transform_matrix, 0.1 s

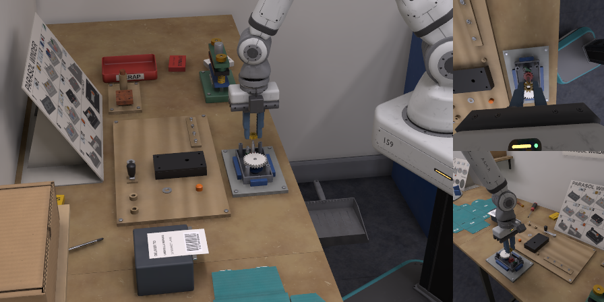R 360 -292 90, -1 1 -100, -88 48 1, 18. Base. Camera 1316 889 1020, -50 -67 -54, -80 60 0
matrix: -0.482 -0.876 -0.006 0.360 -0.876 0.482 0.008 -0.292 -0.004 0.009 -1.000 0.090; gripper: 0.018
base: 0.000 0.000 0.000

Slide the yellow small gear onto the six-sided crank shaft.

matrix: -0.472 -0.882 -0.004 0.360 -0.882 0.472 0.001 -0.292 0.001 0.004 -1.000 0.086; gripper: 0.014
